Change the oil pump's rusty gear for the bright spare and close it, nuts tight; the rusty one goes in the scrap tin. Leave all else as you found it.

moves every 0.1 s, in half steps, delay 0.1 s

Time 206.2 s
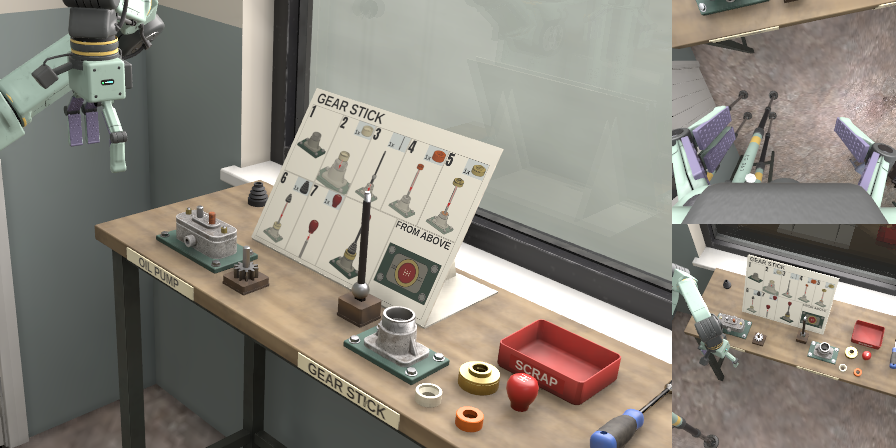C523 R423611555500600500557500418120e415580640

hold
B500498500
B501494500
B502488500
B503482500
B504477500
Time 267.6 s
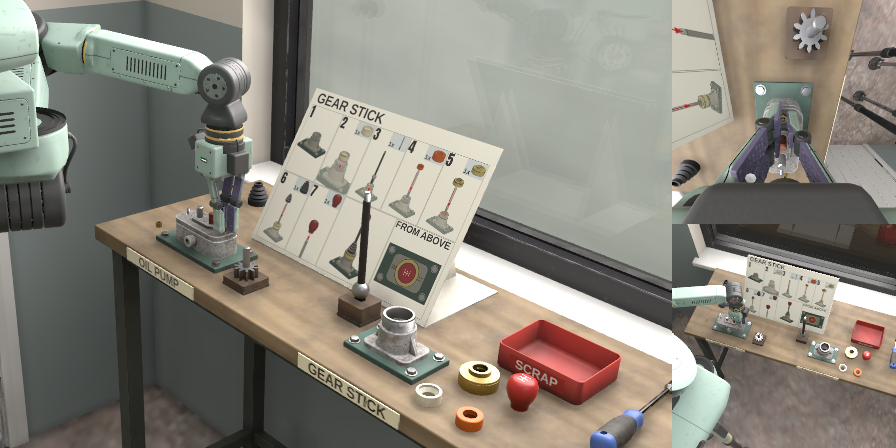C523 R461656606500600500430500428006e373590627

hold
R501496502500518500510
R501496502500540500508
R501498502500572500500
R500502500500602500500e503546518
R500502500500614500500
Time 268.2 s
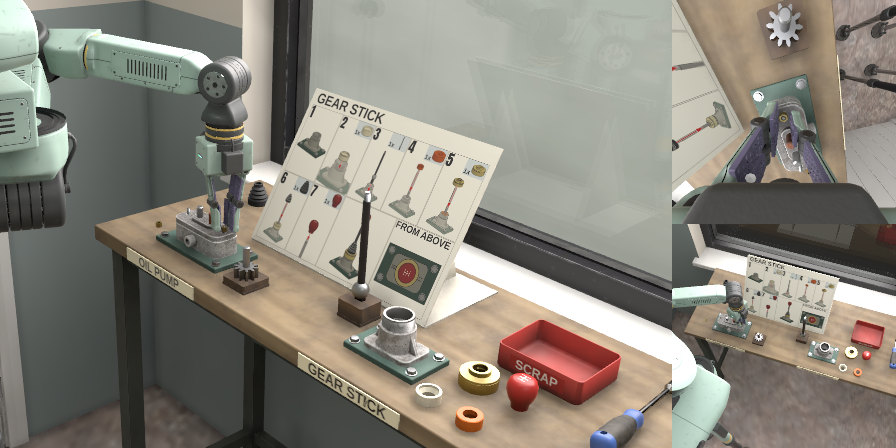C523 R461656606500600500408500462015e373593628

R500500500500618500500
R502500499500618500500
R500500500500618500500e508546512
R500500500500618500500
R500500500500620500500e503512503
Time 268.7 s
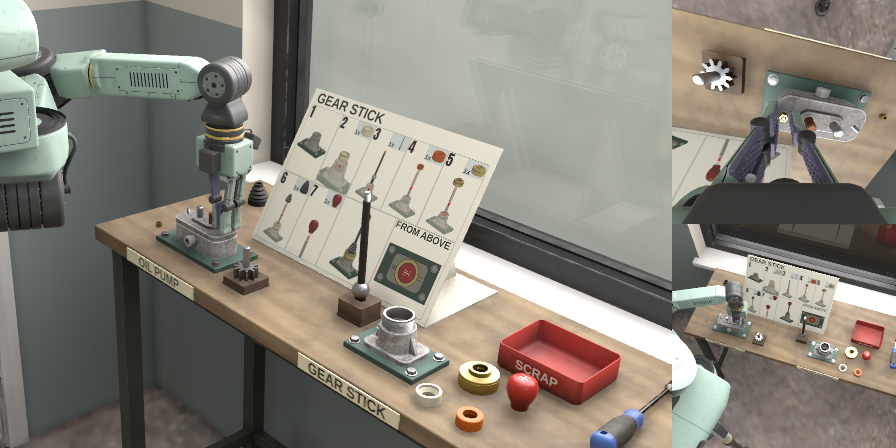C523 R461656606500600500424500565015e375606632

R500500500500620500500e500498500
R500500500500618500500e499492498
R500502500500618500500e500500500
R500500500500614500500
R500500500500606500500e502498499
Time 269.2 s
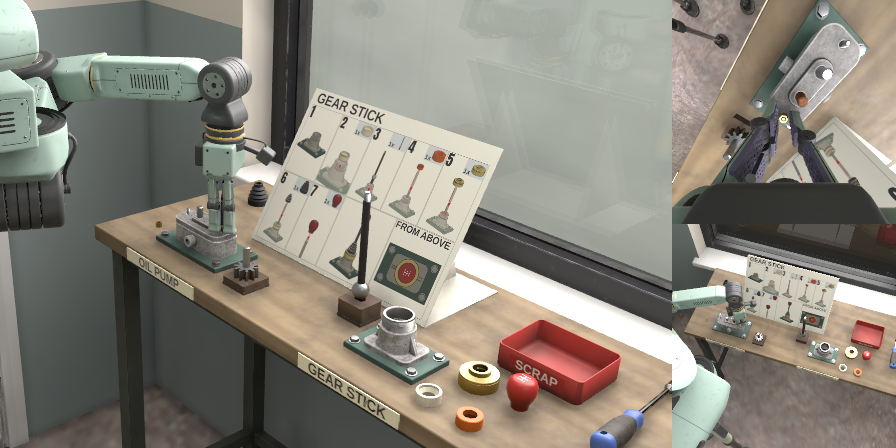C523 R461656606500600500525500597015e375608633

R500500500500590500486e497486497
R501500502500540500500
R501500502500484500500
R501500502500432500500
R498500501500396500500
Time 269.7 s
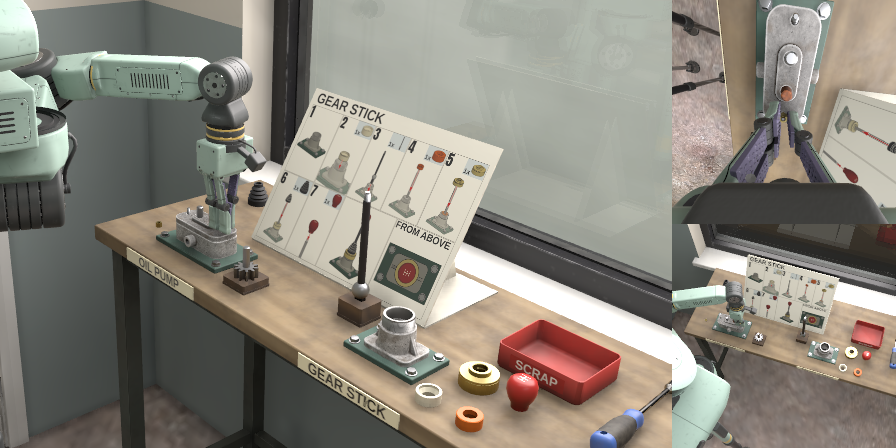C523 R461656606500600500558500581008e375607632

R498500501500380500500
R498500501500378500500
R498500501500384500500
R498500501500382500500
R500500500501380502500e500480494
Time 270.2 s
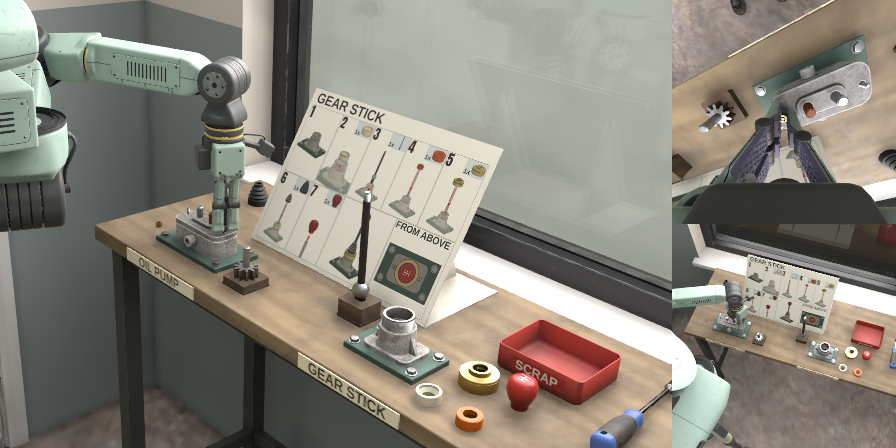C523 R461656606500600500455501589007e373595629

R499498498501380502500e501492498
R499498498500384500500e501506502
R499498498502382499500e499504502
R500498500500380500500e501504502
R500500500500382500500e500486494
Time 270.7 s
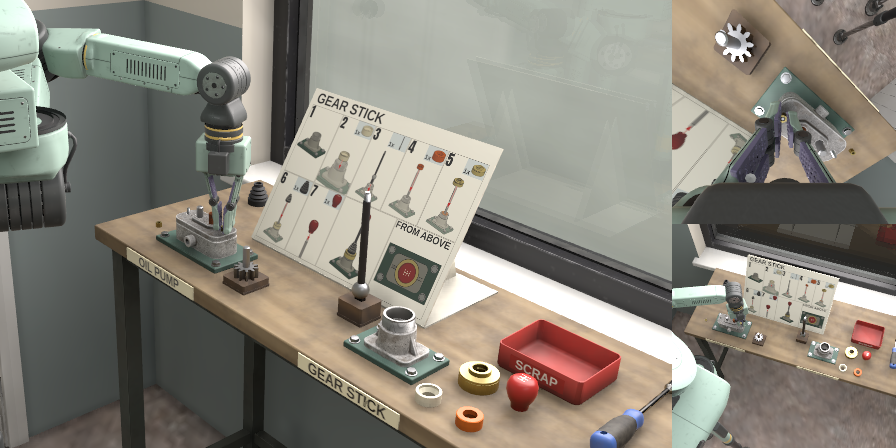C523 R461656606500600500400500499006e373593628

R500500500500388500500e501490496
R500500500500410500510e504504501
R500500500501460502508
R501500502501516502500
R502500501500568500500
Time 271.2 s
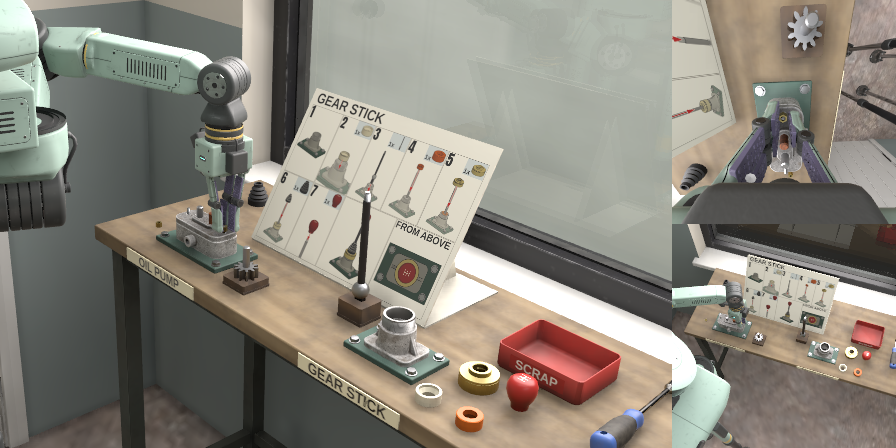C523 R461656606500600500424500435015e373592628

R502500499499602498500
R500500500500616500500e505552517
R500500500500618500500
R500500500500618500500
R500500500500618500500
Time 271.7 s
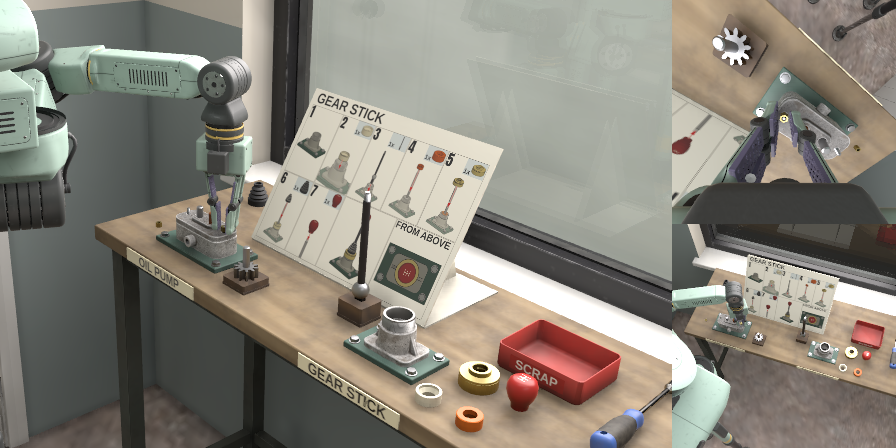C523 R461656606500600500403500526015e374603631

R500500500500620500500e508524506
R500502500500618500500e502506501
R500500500502616499500e504504501
R500500500500620500500e499490498
R500500500500618500500
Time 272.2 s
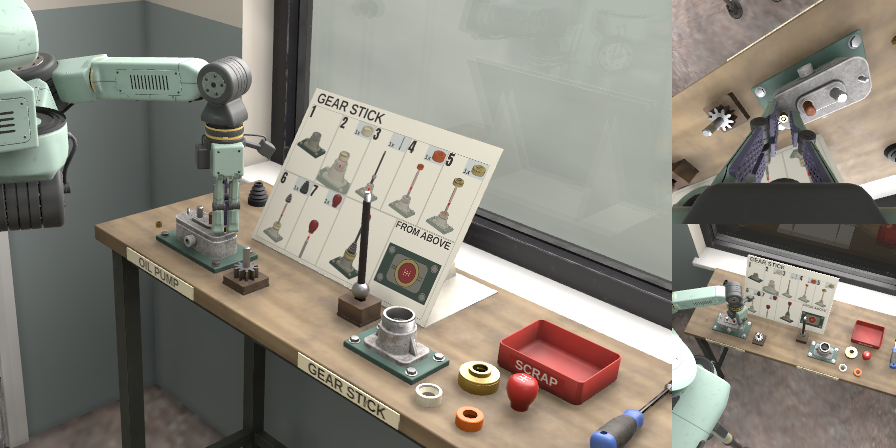C523 R461656606500600500481500598015e376609633

R500500500500616500500e500500500
R500500500500610500500e499494498
R500500500500588500486
R500500500500538500500
R501500502500484500500
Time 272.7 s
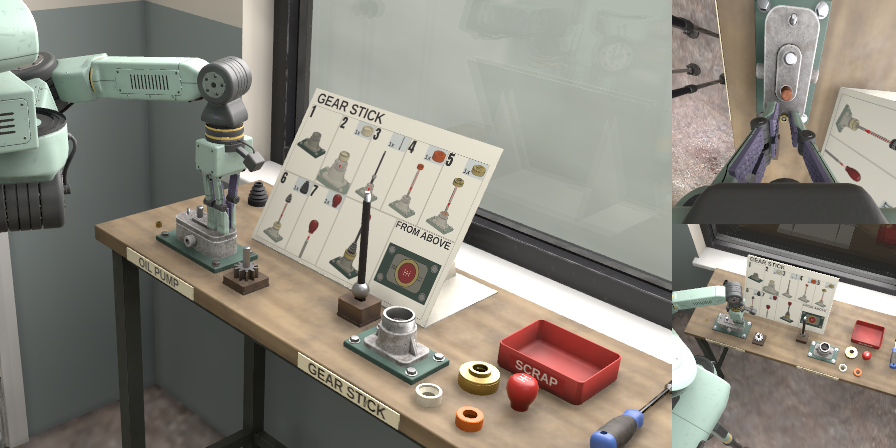C523 R461656606500600500568500573012e376608633

R501500502500432500500
R498500501500398500500
R498500501500382500500
R498500501500380500500
R498500501500380500500
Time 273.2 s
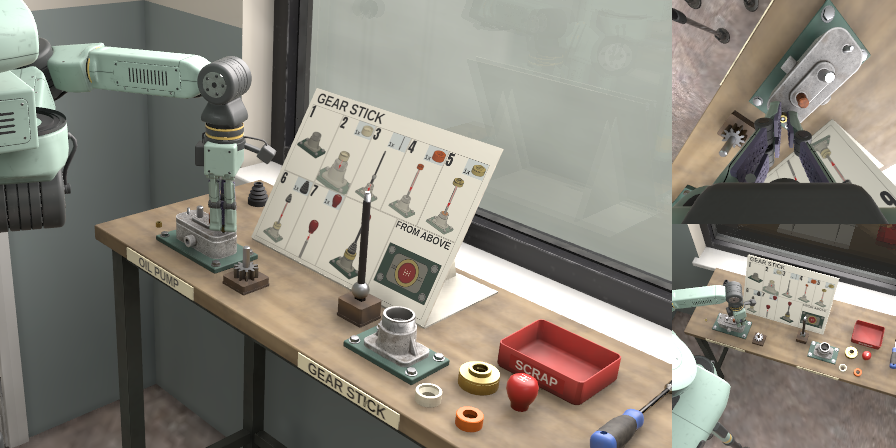C523 R461656606500600500497500600007e374602631

R498500501500380500500
R500500500501382502500e497468490
R499500498501382502500e501488498
R499498498500382500500e501506502
R499498498500384500500e498500501
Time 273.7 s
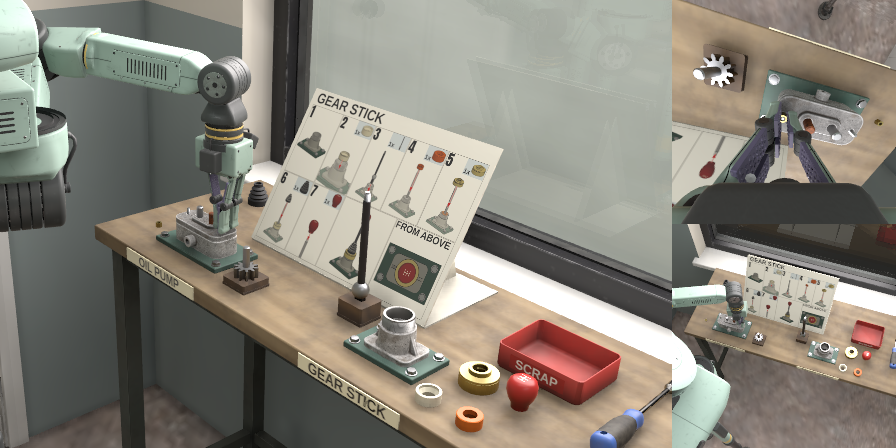C523 R461656606500600500409500541007e373592628

R500498500500382500500e500500500
R500500500500384500500e499496498
R500500500500392500500
R500500500500408500500e500466485
R500500500501444502500
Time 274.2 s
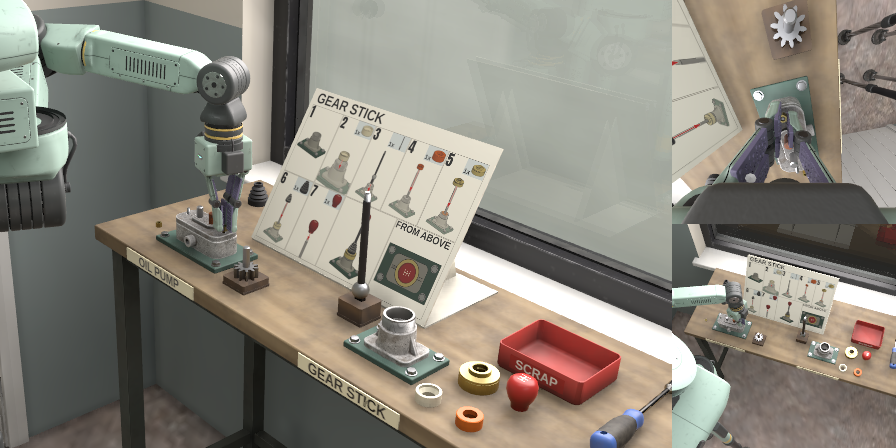C523 R461656606500600500419500441006e373591627

R500500500501480502500
hold
hold
hold
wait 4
R501502502500516500510
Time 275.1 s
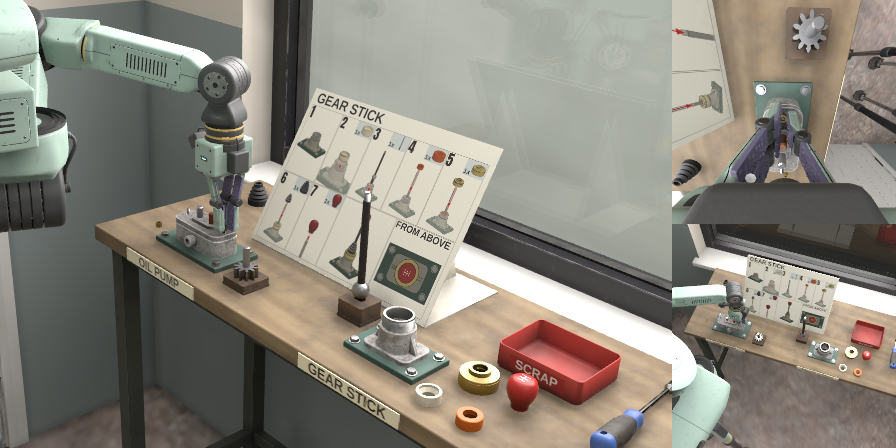C523 R461656606500600500430500429006e373588626

R501502502500538500508
R501500502500572500500
R500500500500602500500e503546518
R500500500500614500500
R500500500500616500500
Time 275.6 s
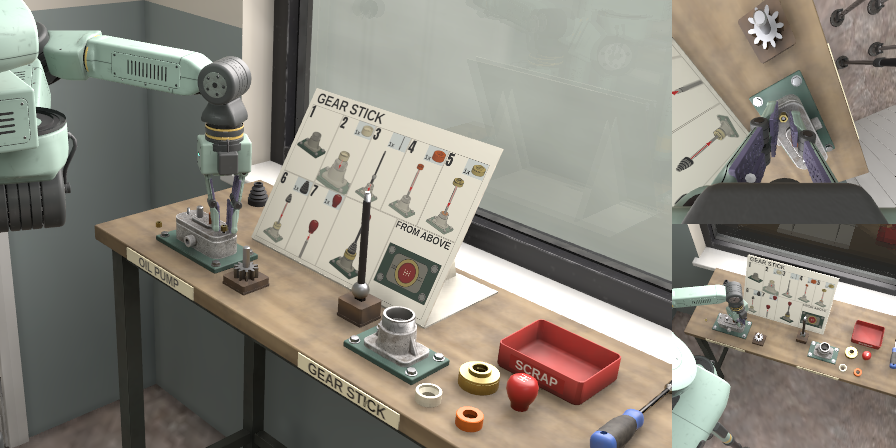C523 R461656606500600500401500483015e373594629

R500500500500618500500
R500500500500618500500
R500500500500620500500e510550514
R500500500500620500500
R502502499500616500500e501504502
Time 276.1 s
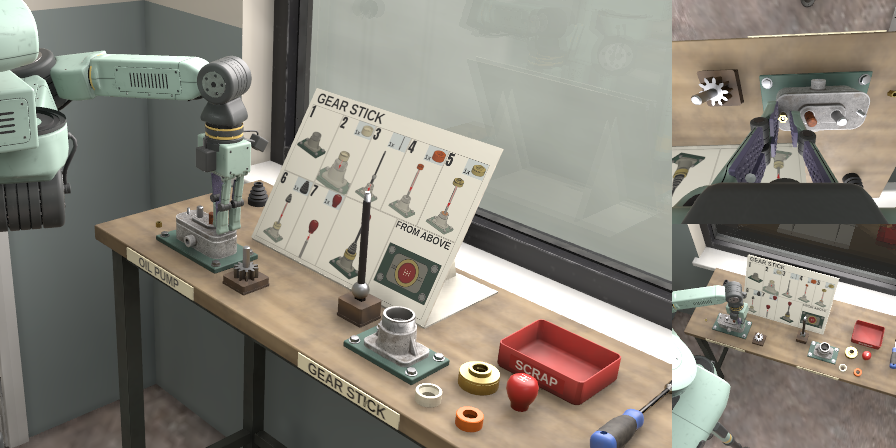C523 R461656606500600500441500580015e375607632

R502500499500620500500
R500500500500618500500e499492498
R500500500500618500500e498494499
R500500500500608500500
R500500500500592500486e499494498
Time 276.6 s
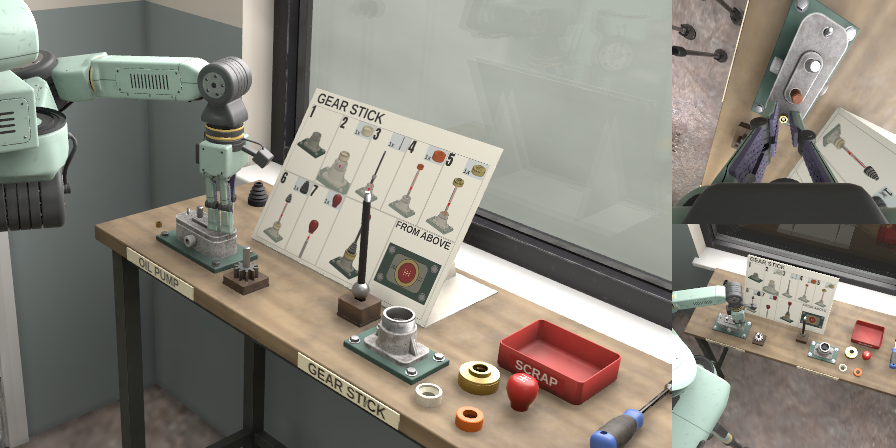C523 R461656606500600500545500589015e375607633

R501500502500538500500e494472493
R501500502500484500500
R501500502500432500500
R498500501500396500500
R498500501500384500500
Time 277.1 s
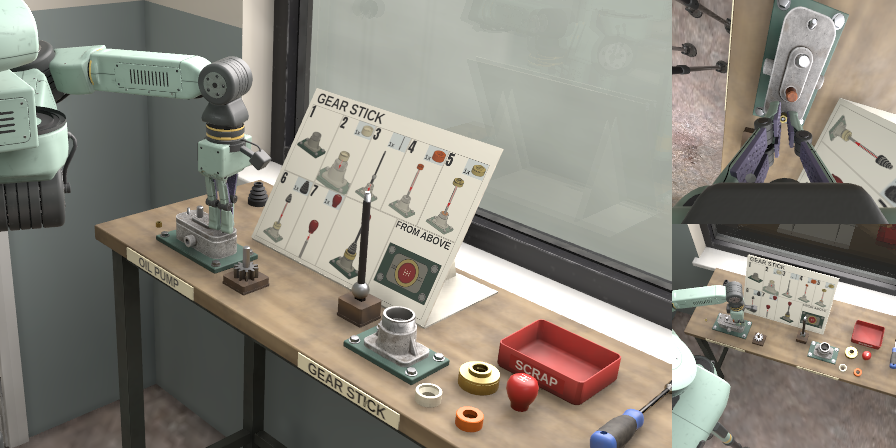C523 R461656606500600500541500591007e375603632

R498500501500380500500
R498500501500382500500
R498500501500380500500e495478491
R498500501500380500500e498488494
R498500499500380500500e500502500
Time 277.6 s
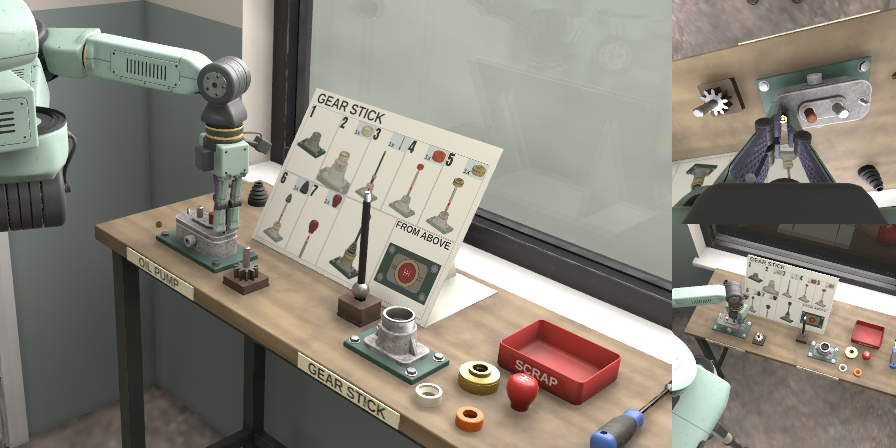C523 R461656606500600500436500577007e373593628

R499500498501380502500e502496499
R499500498501382502500e502502501
R499500498500380500500e498498499
R500500500500384500500e501506502
R500500500500392500500e504498499
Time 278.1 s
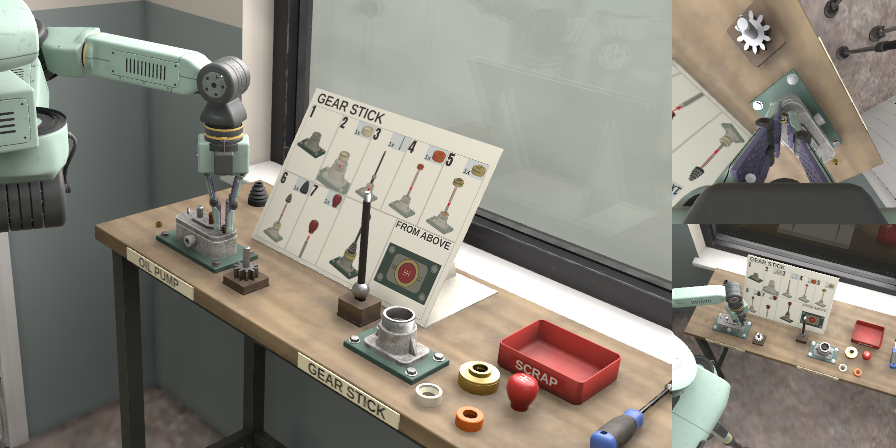C523 R461656606500600500403500477006e373592628

R500500500500406500510
R500500500501452502508
R501500502501504502500
R502500501500558500500
R500500500500600500500
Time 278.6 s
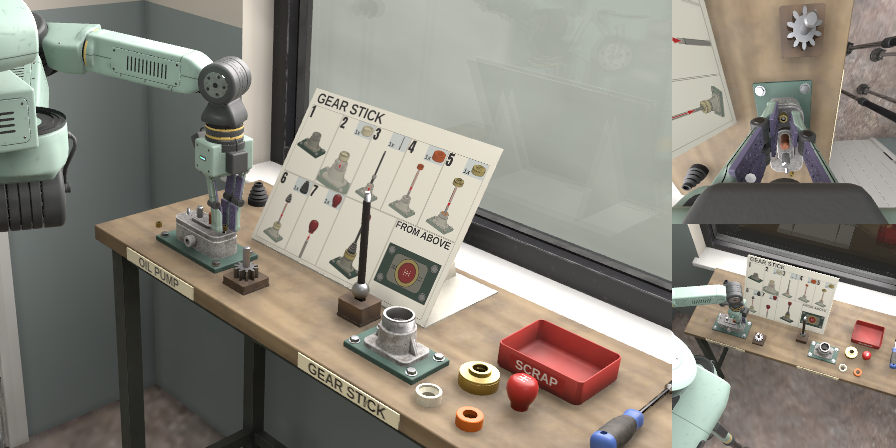C523 R461656606500600500421500439015e373590627

R500500500500616500500e504554520
R500500500500618500500
R501500502500616500500
R500500500500618500500
R500500500500618500500
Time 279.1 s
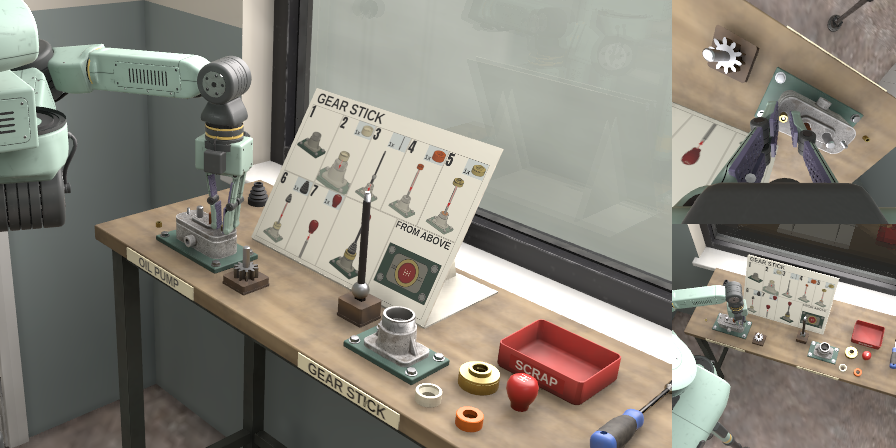C523 R461656606500600500408500540015e374602631

R500502500500616500500
R500502500500596500500e502500499
R500500500500568500486
R500498500500538500500
hold
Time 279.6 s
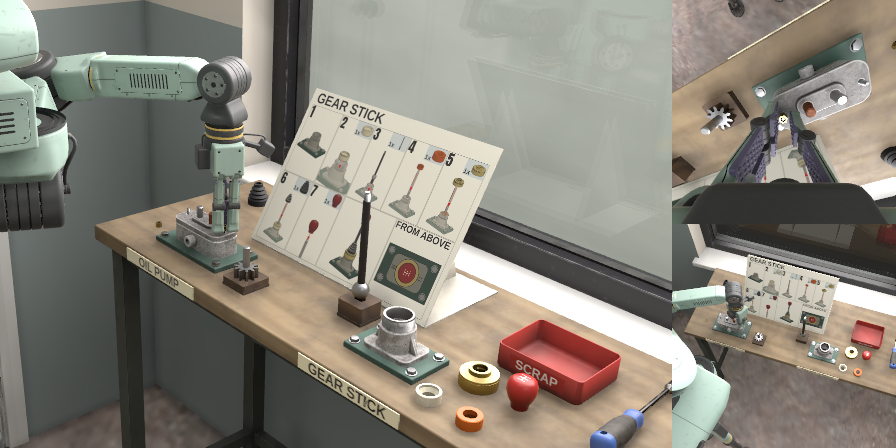C523 R461656606500600500471500596013e375607632

hold
hold
hold
hold
hold
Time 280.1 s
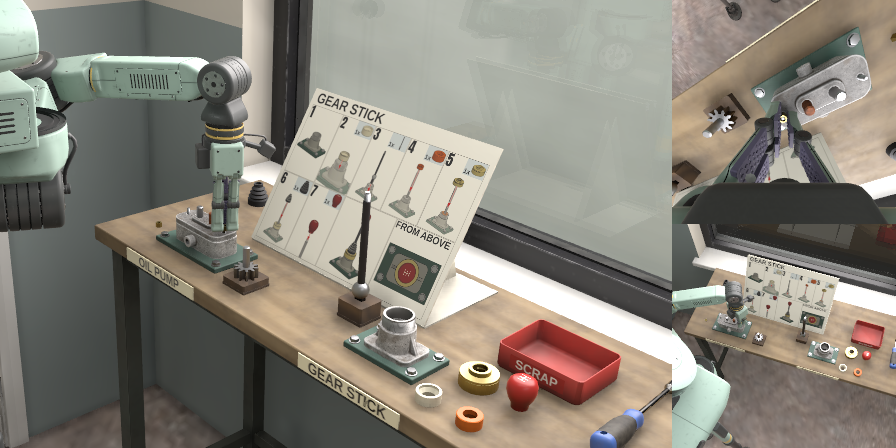C523 R461656606500600500473500596007e375608633

R499500498500498500500
R500500500500484500500
R500500500500464500500
R498500501500428500500
R498500501500398500500
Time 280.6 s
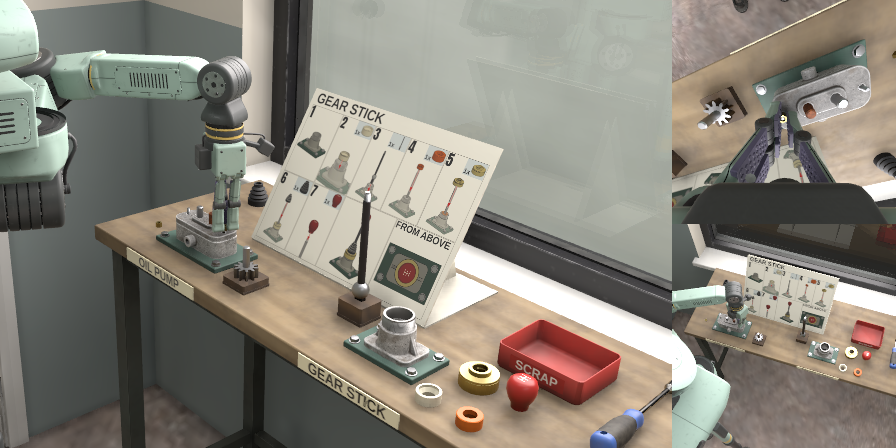C523 R461656606500600500454500589007e375606632

R498500499500386500500
R499500498500384500500
R499500498500380500500
R500500500500382500500e498462486
R500500500500390500500e499492498
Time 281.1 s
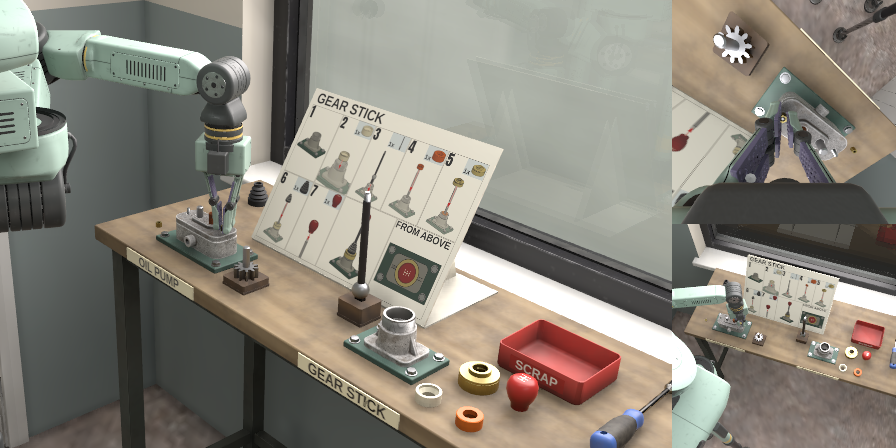C523 R460656606500600500400500502006e373594628

R500498500500406500500
R500496500500444500500
R500494500500482500500
hold
hold
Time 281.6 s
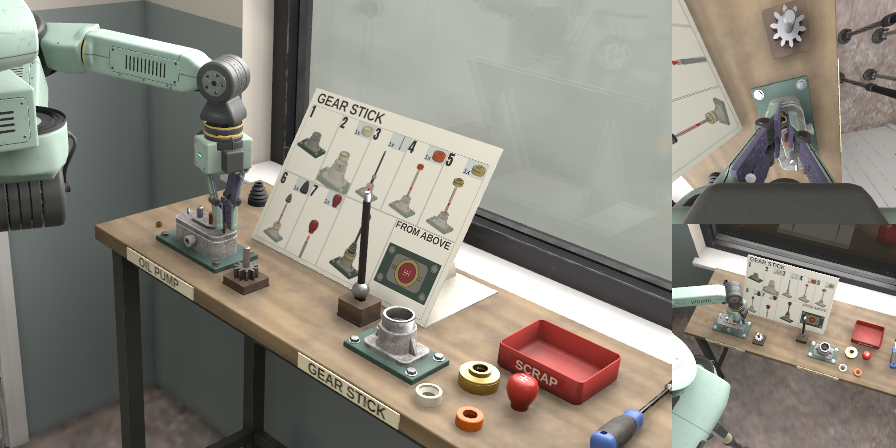C523 R461655606500600500414500448006e373590627

hold
R500492500e501506502
R502484499e500500500
R513470496e515490500
R533462490e539500511
R561474482e573514522
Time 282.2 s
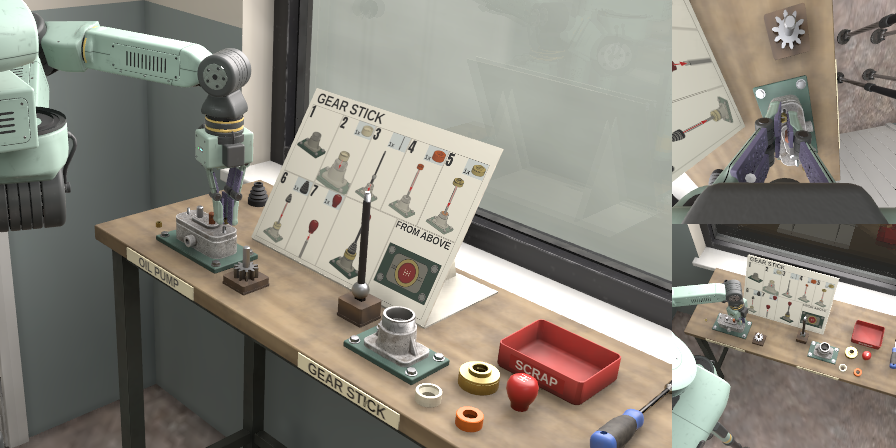C523 R462651606500600500414500449006e374590627

R582496473e598506519
R576522475e587502511
R555542481e561512509
R529566491e533528511
R510580499e512534511
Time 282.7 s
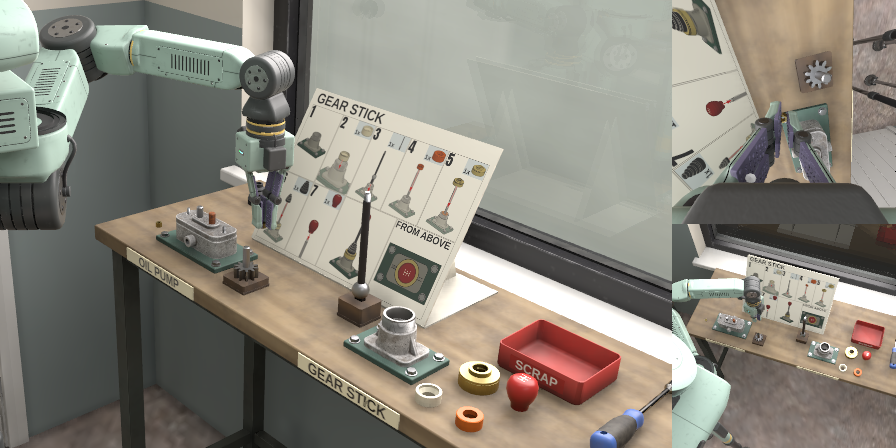C523 R479652600499600500414499449006e395592631

R500572500e503532510
R498556501
R498534501
R498518501500500500512
hold
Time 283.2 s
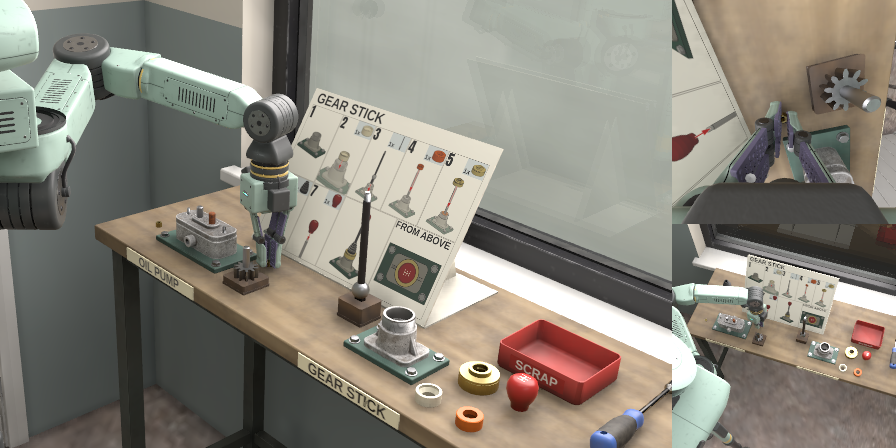C523 R480669600500600500414500449006e397599633

R500502500
hold
hold
hold
R500488500500500500540
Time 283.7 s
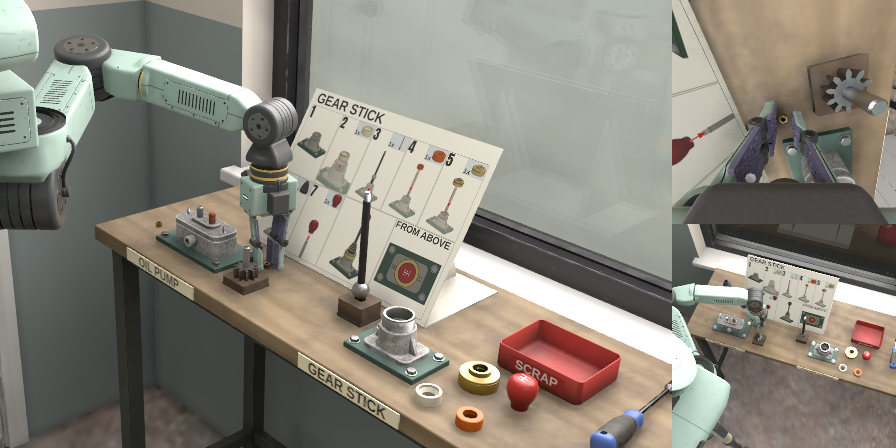C523 R480670600500600500414500449019e397600634

R500470500500500500540
R500444500500500500540
R500422500500500500540
R495418504500498500539
R484424509500496500500
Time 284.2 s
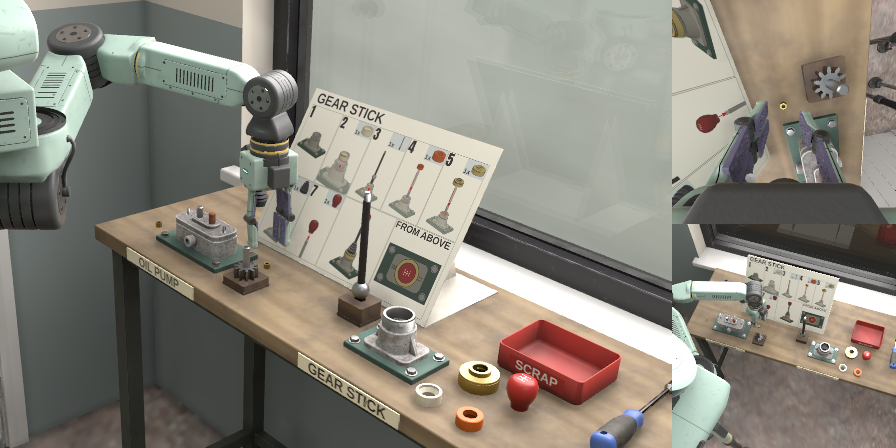C523 R480656600500600500414500448045e395594632

R461448522500490500500e453486491
R436474536501484502500
R412494547501480502500
R403502552500478500500
R416510546498480501500
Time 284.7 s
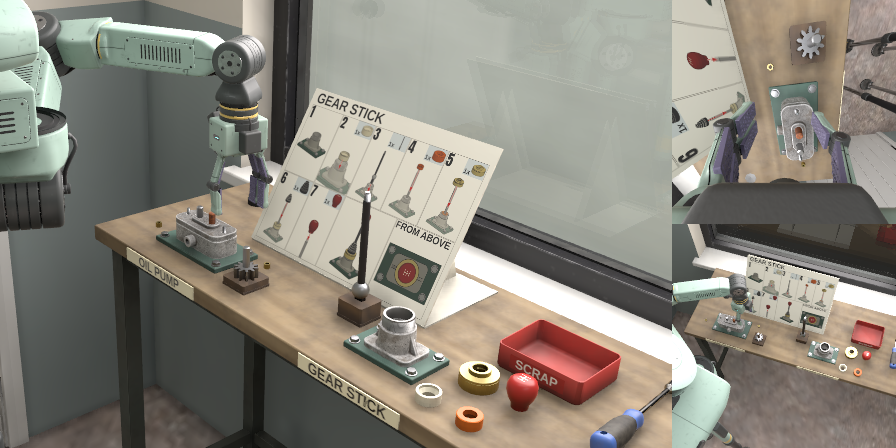C523 R464647609500600500422501438071e379590629

R434522537499484502500
R460542520501490502500e458528494
R484554509
R497544503
R498530501
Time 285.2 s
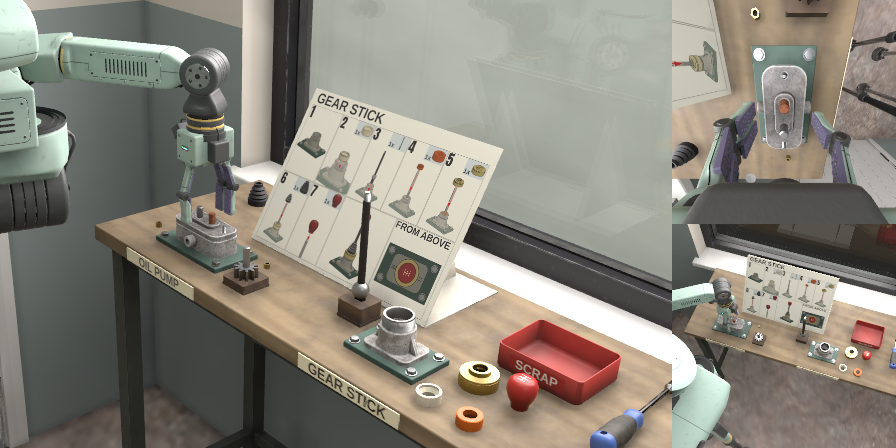C523 R452656615500600500429500430071e362597625

R499516498
R500508500500500500460
R500504500500498500460
R500502500500498500460
R500500500500500500460
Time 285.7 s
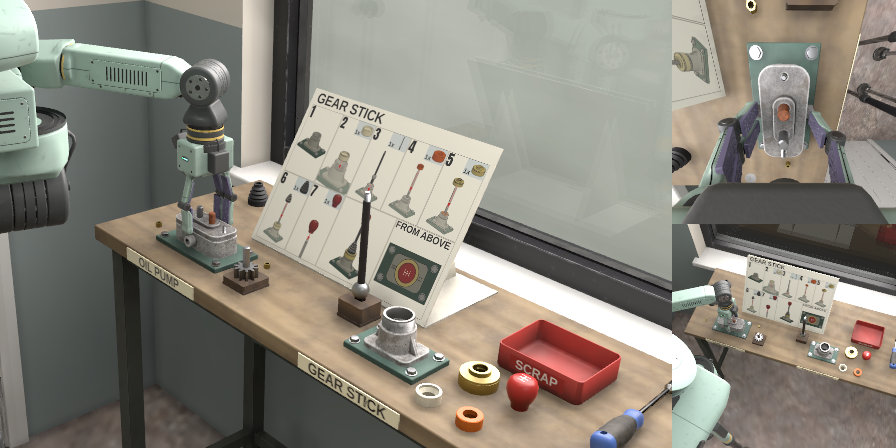C523 R452660615500600500429500429061e362598626

R500498500500500500460
R500500500500500500490
R500500500500500500490
R500500500500500500490
hold
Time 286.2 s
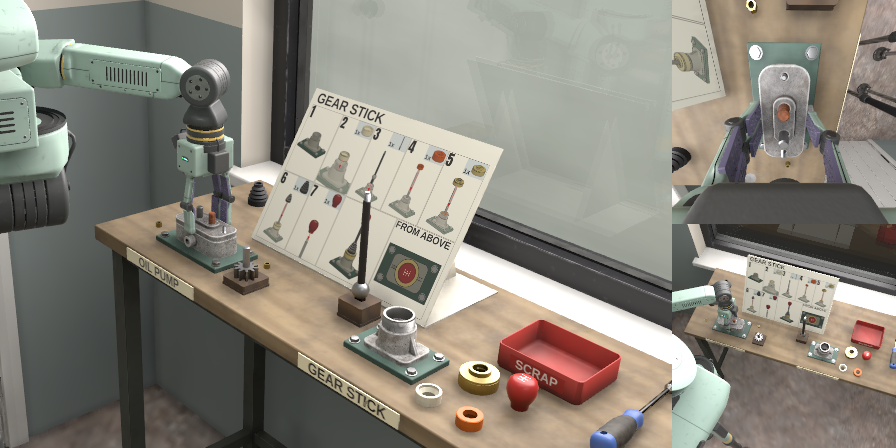C523 R452660615500600500429500429055e362598626

hold
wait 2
R500484500
R500466500
R500450500
R501444502
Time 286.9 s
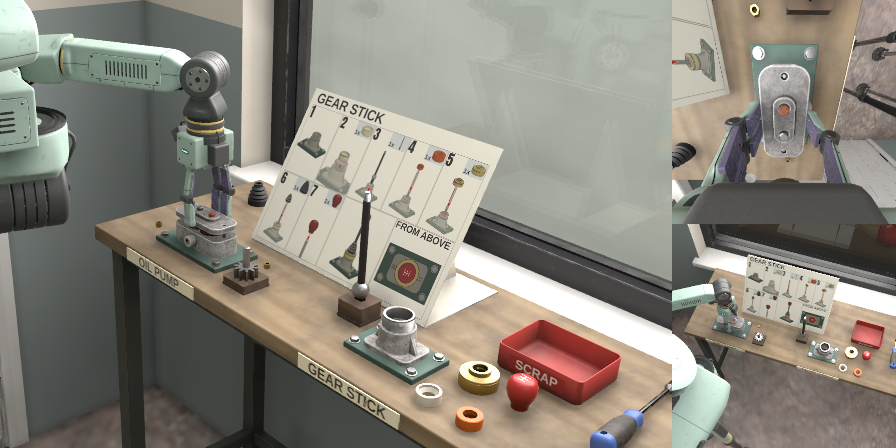C523 R452655615500600500429500429055e362597625

R502448512
R502456529
R504474561
R508492588
R510500608e515522514
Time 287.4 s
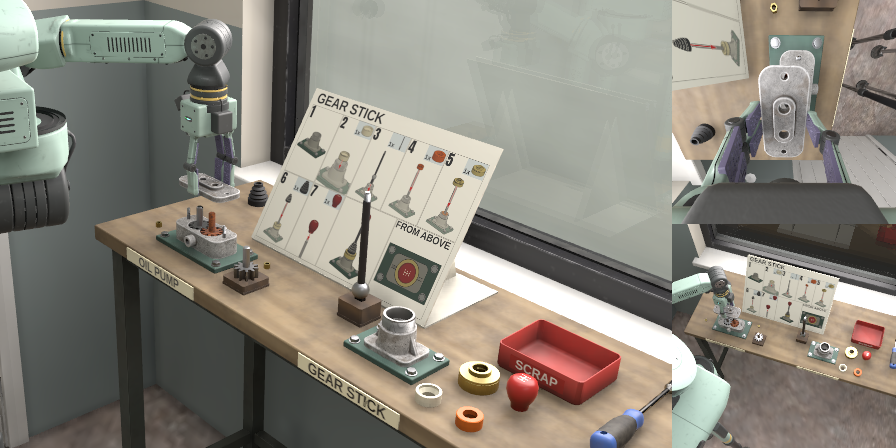C523 R452644625500600500429500430055e362592624

R509500619
R507506606
R506516588
R504542555
R501564525
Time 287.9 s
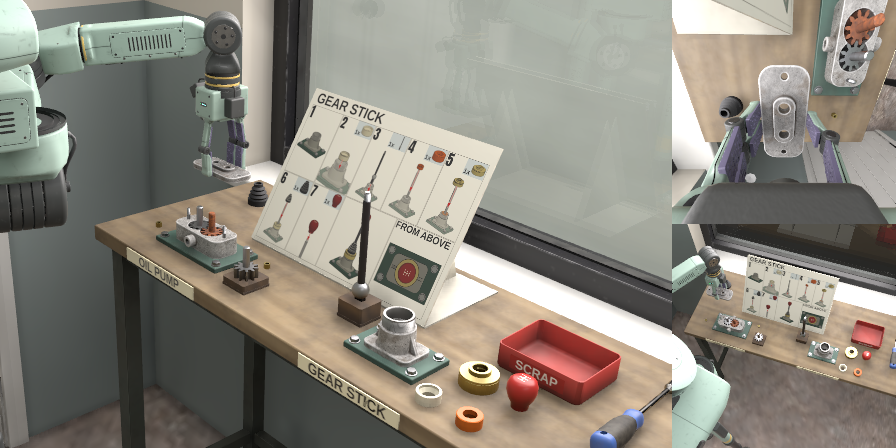C523 R454647652500600499429499429055e368597628

R502578508
R501578502
R500566500
R499550498
R499532498
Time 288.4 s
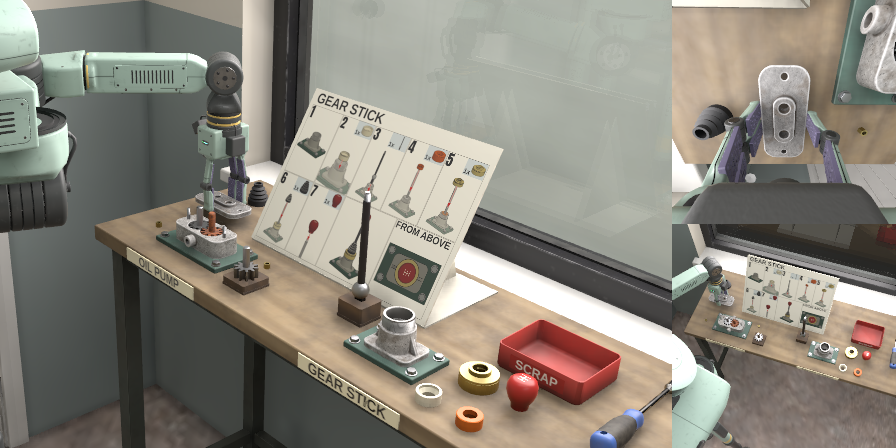C523 R455666654500600500429500430055e368606630

R500522500500500500516
R500510500
hold
hold
hold
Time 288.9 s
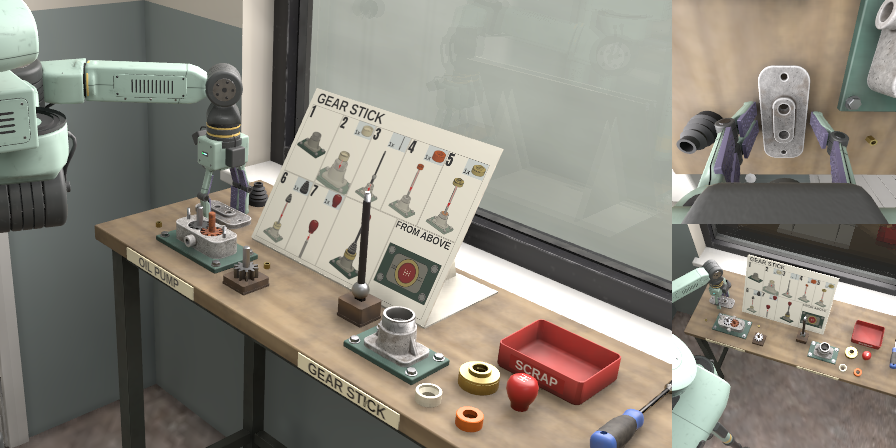C523 R455670653500600500429500430071e367608630

hold
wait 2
R500486500
R500468500500500500460
R500438500500500500460e503478497
R500412500500500500460
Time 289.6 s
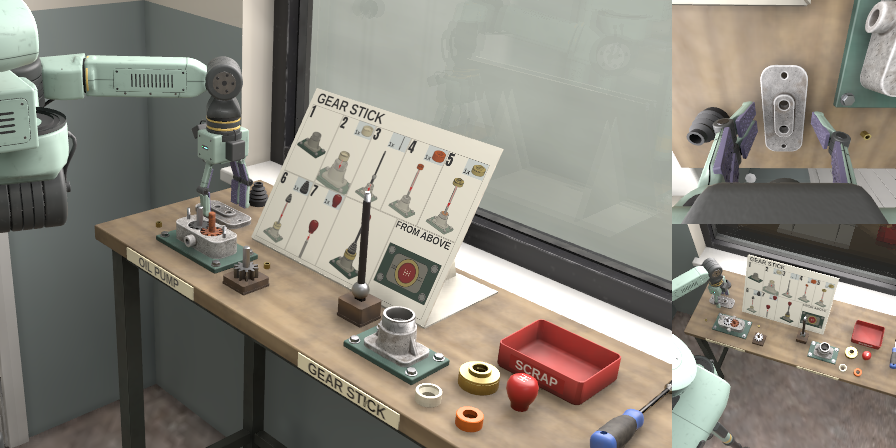C523 R454665653500600500429500430069e367607630

R500412492500500500460
R501424477
R500454446
R499480415
R501496391
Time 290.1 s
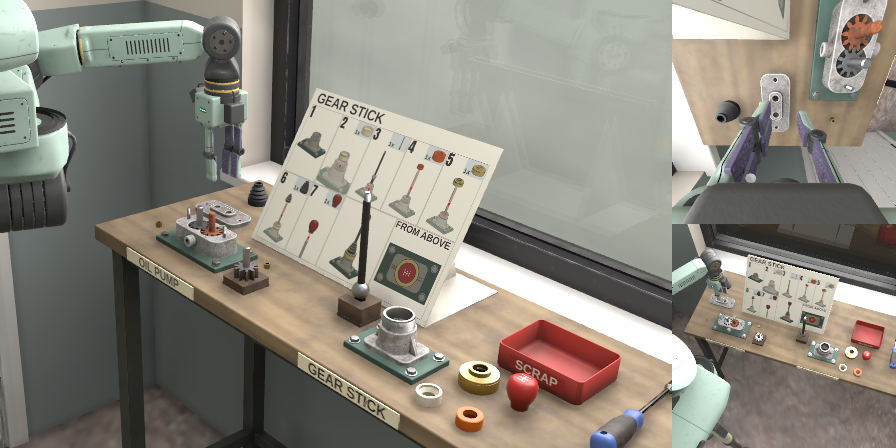C523 R455647645500600500429500429029e367597628

R501500379
R500502383
R501504399e504492499
R501516429
R501532456
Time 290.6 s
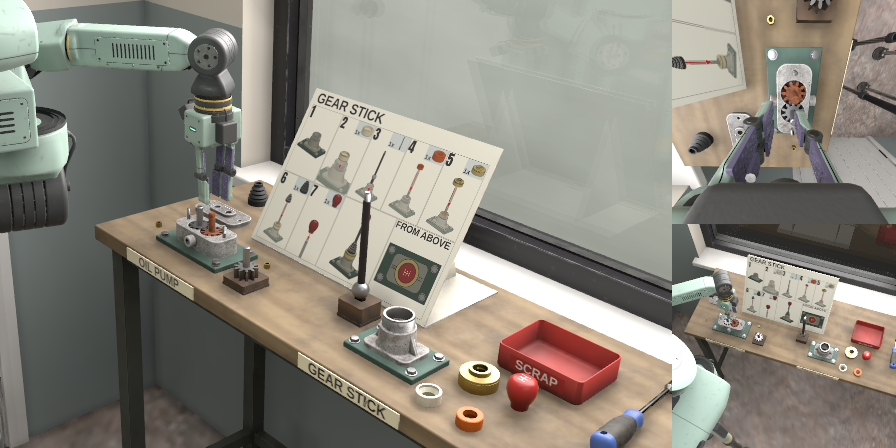C523 R455647616500600501429501430027e365593625

R501540481
R500538494
R500528500
R500518500500500500473
R500510500
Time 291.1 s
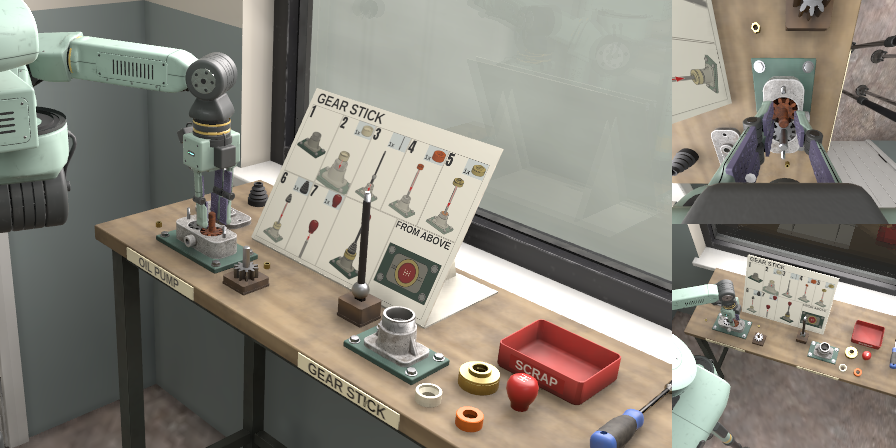C523 R455656612500600500429500429027e366596627

hold
hold
hold
hold
hold
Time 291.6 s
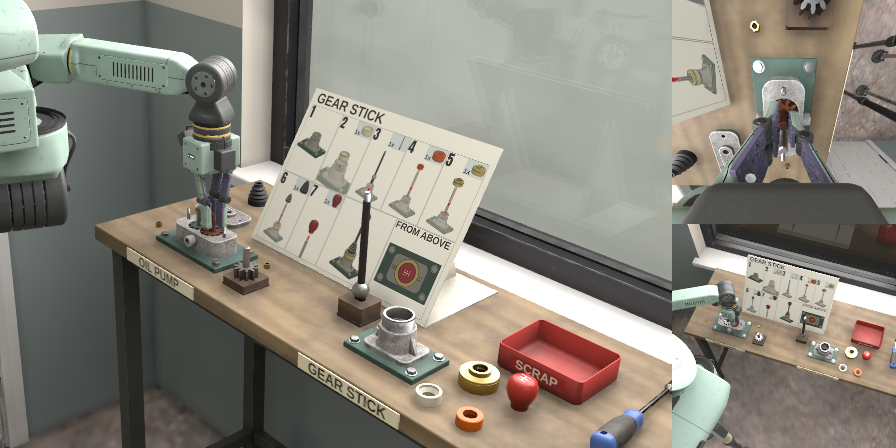C523 R455657612500600500429500429010e366596627

hold
hold
hold
R500482500
R500464500
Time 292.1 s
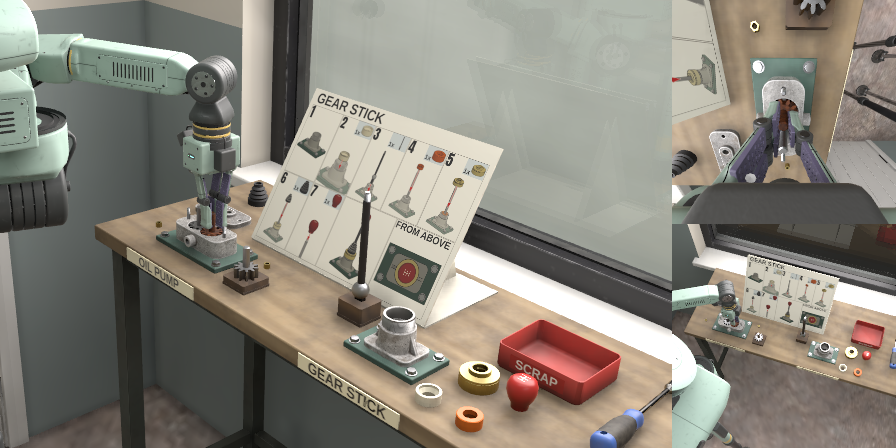C523 R455657612500600500429500429009e366596627

R500448500
R500438500
R506424498e508474493
R515418489500502500500
R544418472503504497500
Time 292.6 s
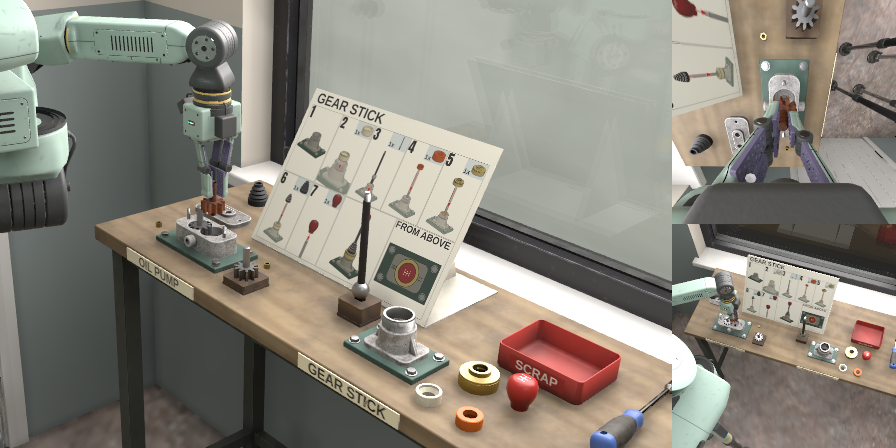C523 R455640612500600500429500429009e366590625

R570422454505504494500
R587426442506504492500e590456502
R593430441508506491500e605476508
R595432440508506491500e606470497
R596430438507506489500e609472488
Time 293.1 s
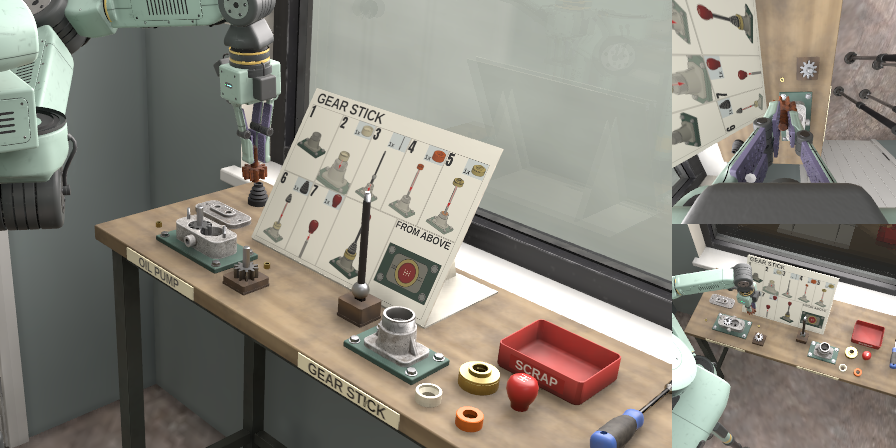C523 R476620598506600506426508433009e386579625

R594430438507504489500e609478482
R593432441508504491500e608474471
R595430440508506491500e612478464
R594432438508506491500e607480453
R598440437509506489500e607484445
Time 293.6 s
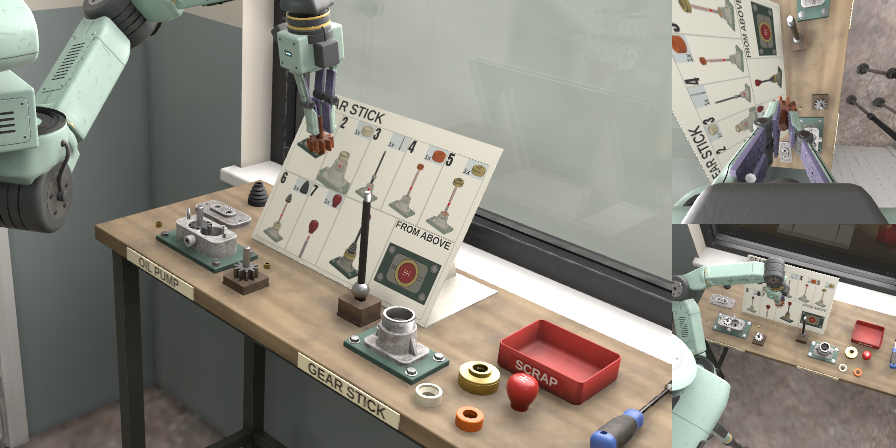C523 R502600581513598512424518438009e417572618

R601452434511506488500e609494440
R605480433511506488500e604502437
R607510432510506491500e594506436
R605542433510506491500e584514439
R598562437509506489500e575528450
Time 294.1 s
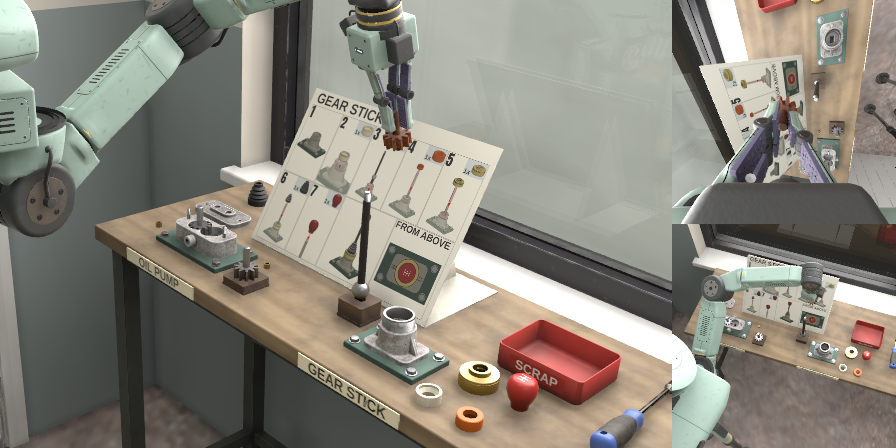C523 R530594563521596520422529444009e446570601

R595572440509506489500e578552455
R595574440508506491500e577554450
R597578440508506491500e569546439
R595576440510506491500
R595574440510506491500
